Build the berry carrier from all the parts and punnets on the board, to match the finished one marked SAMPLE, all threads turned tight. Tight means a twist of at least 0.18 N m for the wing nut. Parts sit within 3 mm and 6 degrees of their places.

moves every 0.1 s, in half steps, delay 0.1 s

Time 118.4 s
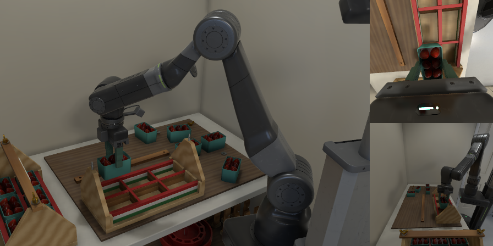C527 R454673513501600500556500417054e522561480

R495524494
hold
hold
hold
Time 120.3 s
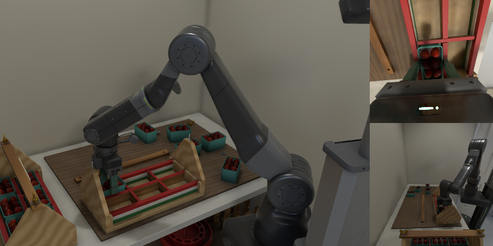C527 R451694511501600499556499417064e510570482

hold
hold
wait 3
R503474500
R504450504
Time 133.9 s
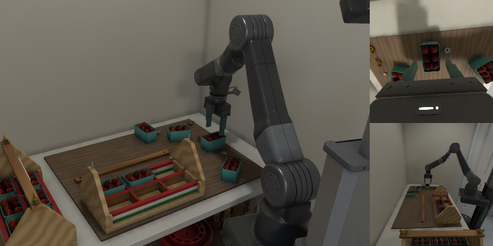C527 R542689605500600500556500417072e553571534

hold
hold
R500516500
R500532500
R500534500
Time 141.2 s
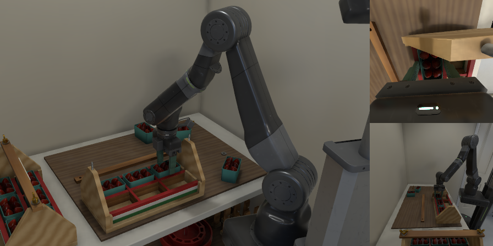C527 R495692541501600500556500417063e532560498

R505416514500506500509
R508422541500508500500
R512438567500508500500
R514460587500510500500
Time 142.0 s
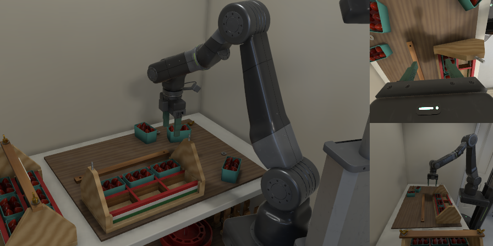C527 R499669567500600500546500411072e541558503

R518512603501510499500
R516518601501510501500
R518524600501510501500
R518528600503510500500
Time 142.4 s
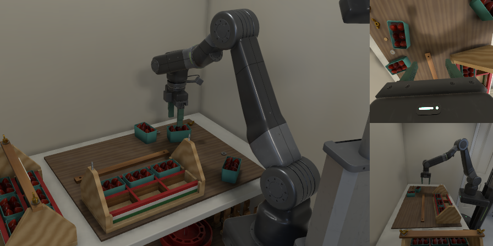C527 R502672590500600499539499408072e538566519

R517534596503508500500
R515542591501508501500
R514548581500510500500
R510548556500508500500
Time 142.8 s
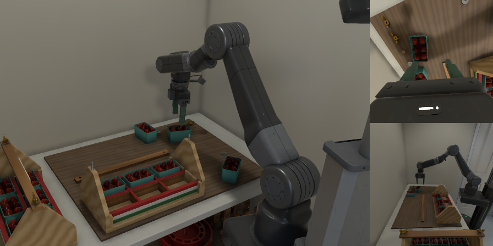C527 R506680612500600500533500406072e536579535

R506540530501506501500
R502522511
hold
hold
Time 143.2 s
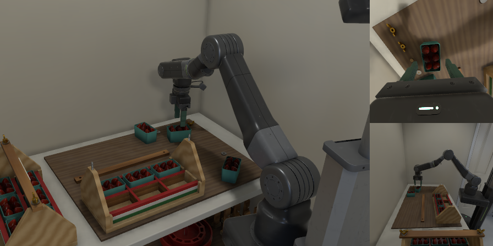C527 R507689621499600499528500404072e535588542

hold
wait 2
R501514499
R500532497501500499500
R500536497
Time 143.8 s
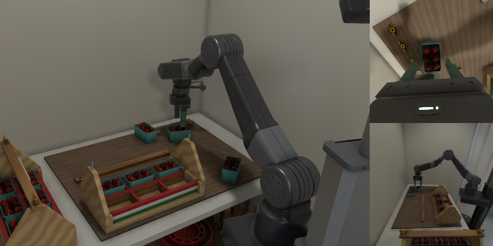C527 R507690621499600500528500404072e534589543

R499526499
R501522499
R501520499
R501512499
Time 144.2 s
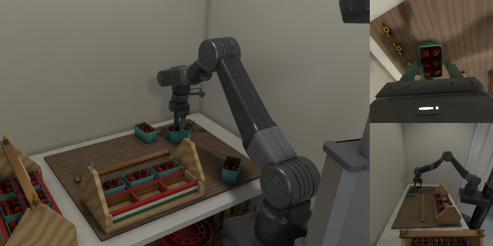C527 R507697620500600500528500404072e533592544

hold
hold
R501496499500500500479
hold
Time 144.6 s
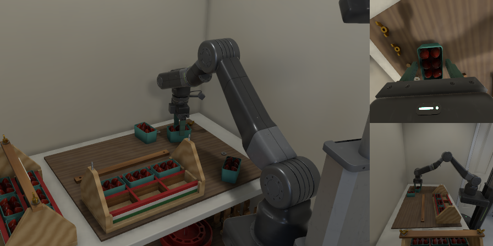C527 R507699620500600500528500404072e533592545

R501498499
hold
hold
hold
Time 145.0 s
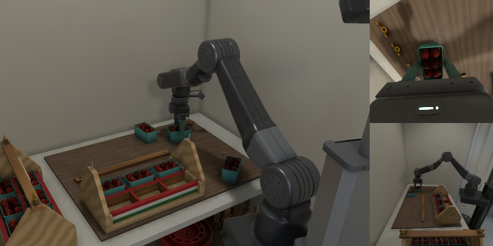C527 R507698620500600500528500404056e533592545

hold
R501498499500500500495
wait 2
R501476499
R499454493
R493446474500498500500
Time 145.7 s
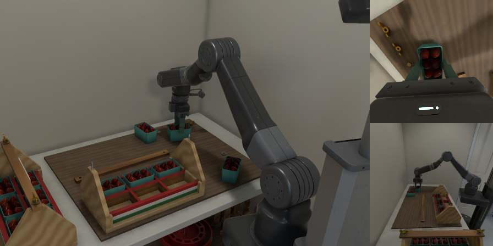C527 R507695621500600500528500404054e533592544

R485450451500496500500
R476456432500494500500
R470462416500494500500
R468466408500494500500
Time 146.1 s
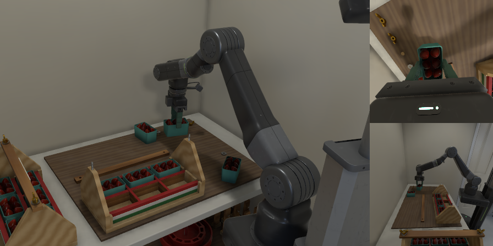C527 R502686609500600501532500405054e533582536

R467470403499492501500
R467474403499494501500
R468478405500494500500
R467480403500494500500
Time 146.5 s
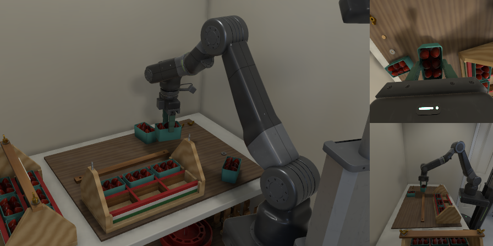C527 R495680588500600501536501407054e533571521

R468480402500494500500
R468480402500492500500
R467482403499492501500
R467486403497494500500
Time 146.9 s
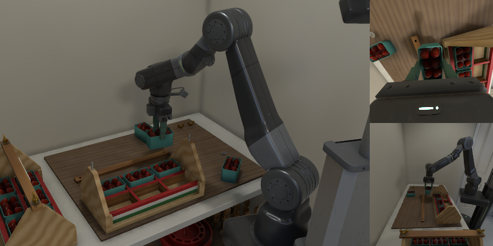C527 R487676566500600501541501409054e533563508

R467488403499494499500
R467488403500494500500
R468488402499494501500
R468490402499492501500
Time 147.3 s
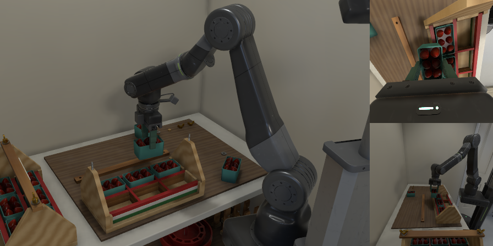C527 R479674545500600501545500411054e533559496

R467492403500492500500
R467494403500494500500
R468496402499494501500
R468498402499494501500
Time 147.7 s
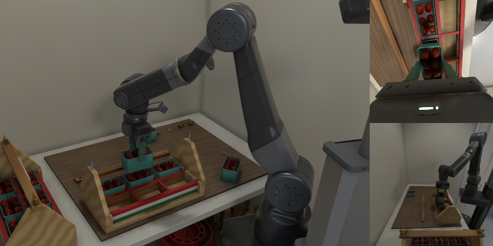C527 R471673523500600501550501414054e532556485

R467502403500494500500
R466512406500492500500
R470520414499494501500
R480526440499496501500
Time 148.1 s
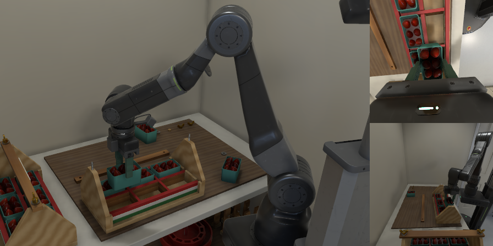C527 R464675502500600501555501416054e530556476

R490528468
R498520489
R501506499500498500500
hold
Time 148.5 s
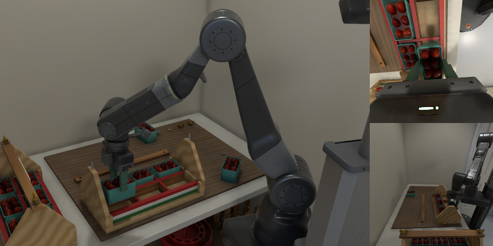C527 R461680495500600501556501417054e526558472

hold
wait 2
R500518500
R500540500499500501500
R503550500
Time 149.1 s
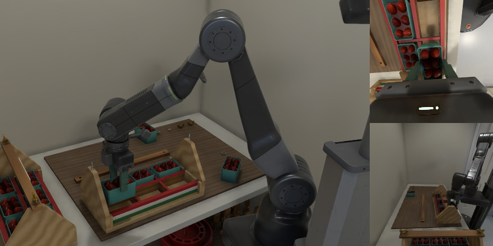C527 R461681495500600501556501417054e525559473

R504548502
R503538500
R501528499500502500510
R501514499500502500509
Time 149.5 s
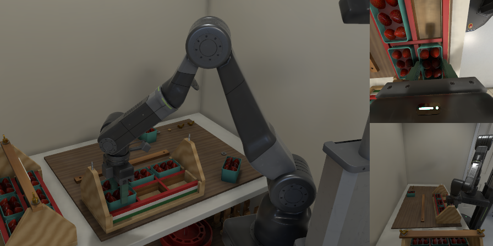C527 R461692495500600500556500417054e518563473

R503502500500500500500
hold
hold
hold
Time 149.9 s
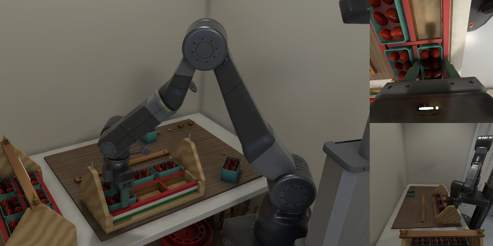C527 R461694495500600500556500417063e517564473

hold
hold
R501472501500498500500
R507446505500496500509
R525428515500492500500
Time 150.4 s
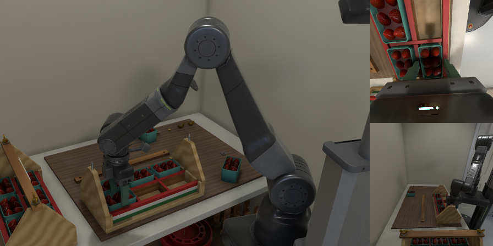C527 R461690496500600500557500418063e518563473

R545422526500488500500
R562426538500488500500
R574434546500486500500
R581442551500486500500
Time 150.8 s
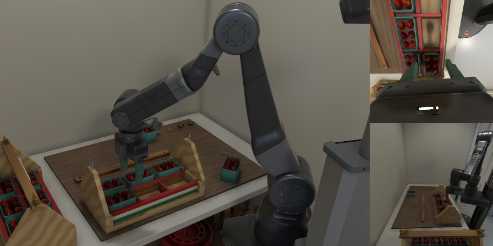C527 R472674502500600500564500423072e533555475

R584448551500486500500
R585456552500484500500
R588460555500484497500
R591464558500486497500
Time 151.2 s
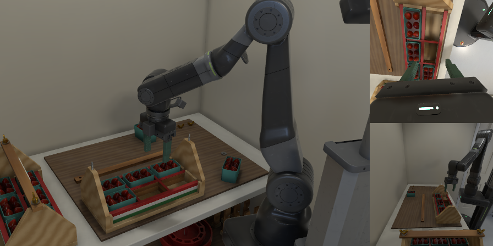C527 R490663514499600500572500431072e552548476

R592470557501486499500
R592476557501486499500
R593480558501484499500
R595488560501484499500
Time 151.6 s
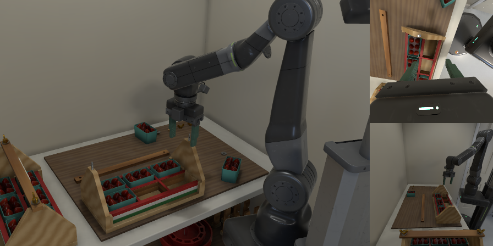C527 R510657527499600500580500439072e565545475

R595496560501486499500
R592504560500486500500
R592514560499486499500
R591530558500486497500
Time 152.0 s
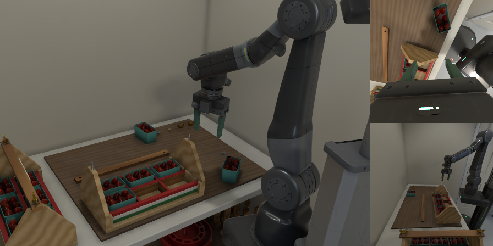C527 R531656540499600499586501449072e571545475

R587544554503484497500
R576562548501484499500
R565578541501486499500
R548592532501486499500
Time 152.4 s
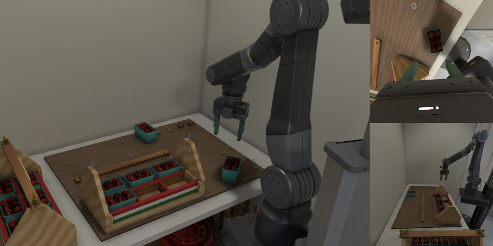C527 R549667551499600499591501459072e569546484

R532596520501486499500
R517582509501488499500
R507558505501492499500
R503530500
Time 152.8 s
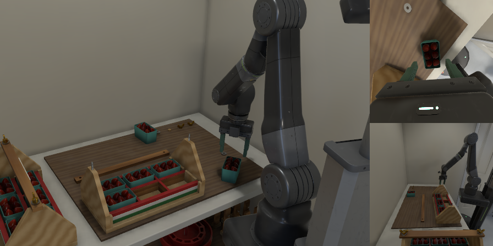C527 R554686555500600500595500468072e562551501

hold
hold
hold
hold
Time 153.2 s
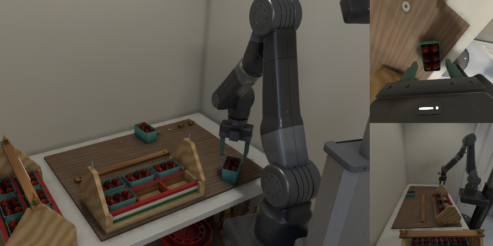C527 R555688555500600500595500469072e561552504

hold
R499500499
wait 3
R501518499
R503534500
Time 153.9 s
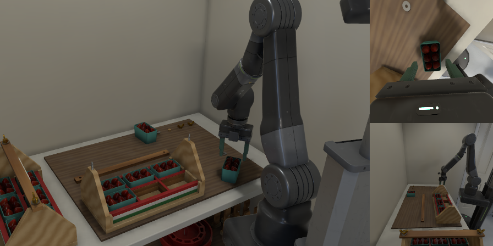C527 R554689555500600500595500469072e561553504

R501534501
R501528499
R500524497
R500520497
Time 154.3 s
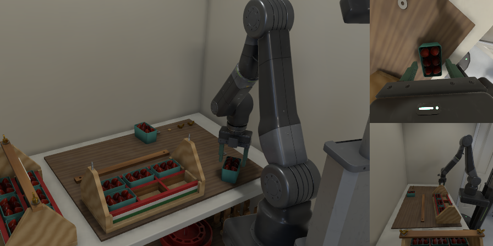C527 R555696555500600500595500469072e558556511

R500512497
hold
hold
R500498500500498500479
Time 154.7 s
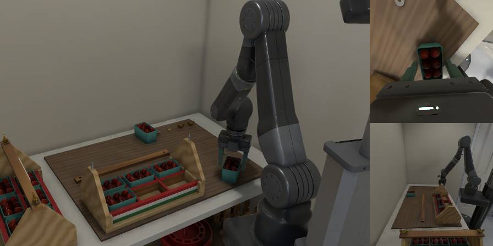C527 R555699555500600500595500469072e556557514

hold
R501500499500500500500
R501500499
hold
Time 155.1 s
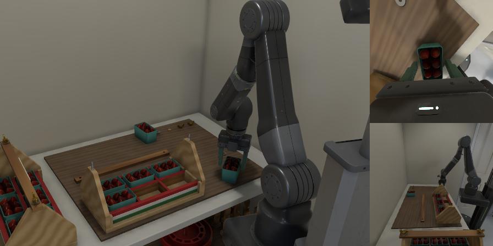C527 R555699555500600500595500469071e556557514

hold
hold
R501498499500500500495
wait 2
R499474499
R499448499500502500500
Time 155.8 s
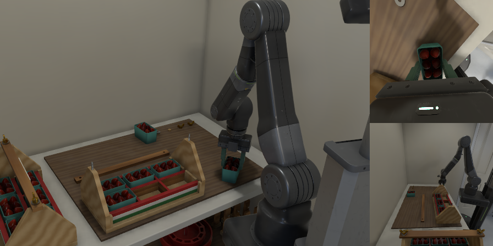C527 R555699555500600500595500469054e557557514

R499422496500508500500
R493408493500512500500
R484400488500514500500
R474400483500514500500
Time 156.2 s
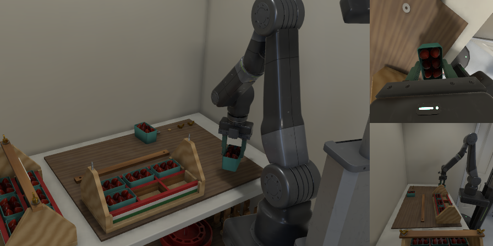C527 R554683555500600500593500464054e563551500

R464404476500514500500
R455410471500516500500
R445418466499516501500
R437426460499514501500
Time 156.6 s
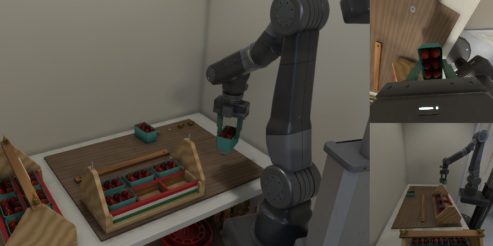C527 R546662550500600500589500454054e570546481

R430436455500514500500
R422448452500516500500
R416462449499516501500
R413474446499514501500
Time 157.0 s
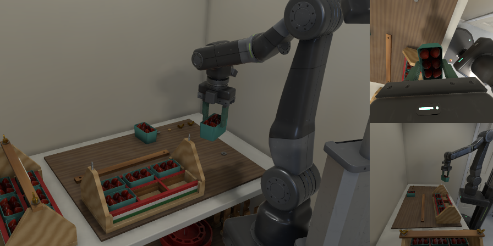C527 R531648540501600501583500444054e575545472

R412488445499514501500
R409500445499516501500
R409514445499516501500
R412526448500514503500
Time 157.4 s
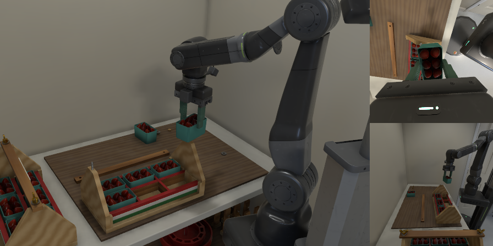C527 R512644528501600500575500434054e572545471

R419544449500514503500
R424558452499516501500
R434572460499516501500
R445582466500514500500
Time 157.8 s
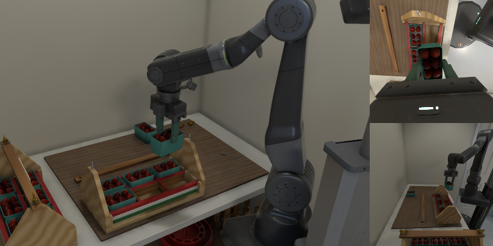C527 R494653517500600500567500426054e560546474

R462592475500514500500
R474596483499514501500
R488578492500510503500
R497554497501506501500
